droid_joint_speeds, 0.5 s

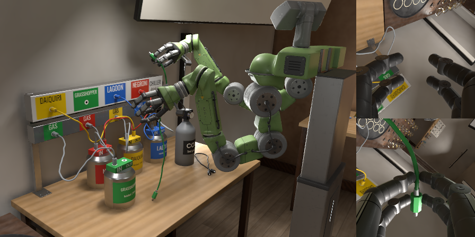R joints -23 43 54 46 96 -107 -39, 539 237 604, 2 97 -25, -63 21 75, 3, tips 18 -6 147, 18 12 149, -18 14 146, -18 -13 146. L joints 39 -16 73 110 121 136 -8, 400 494 454, 59 64 -49, -23 72 65, 34, tips 18 25 146, 18 -25 147, -18 -25 146, -18 25 147. Torso joints 705. Base. Camera -367 1302 767, 57 -77 -28, -80 -60 4

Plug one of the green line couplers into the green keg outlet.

[0.16, -0.61, 0.42, 0.60, -0.22, -0.25, 0.07, 1.00, 0.000, 0.000, 0.000, 0.000, 0.000, 0.000, 0.000, 0.000, 0.000, 0.000, 0.000, 0.000, 0.00, 0.00, 0.00, 0.00, 0.00, 0.00, 0.00, 0.73, 0.000, 0.000, 0.000, 0.000, 0.000, 0.000, 0.000, 0.000, 0.000, 0.000, 0.000, 0.000, 0.000, 0.000, 0.000, 0.000]
